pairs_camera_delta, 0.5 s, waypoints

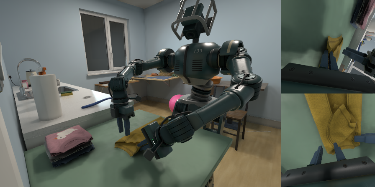R -72 166 601, 8 98 20, 69 8 -72, 36. L 5 205 530, -51 50 69, -47 -84 26, 4. Base. Camera 1182, -5 -97 -23

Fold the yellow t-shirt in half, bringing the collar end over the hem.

R: position x=+0 y=+2 z=+0 rotation rx=+0.1 ry=+0.0 rz=+0.1 | L: position x=-1 y=-1 z=+1 rotation rx=+0.7 ry=-0.2 rz=+0.7 grip=+1
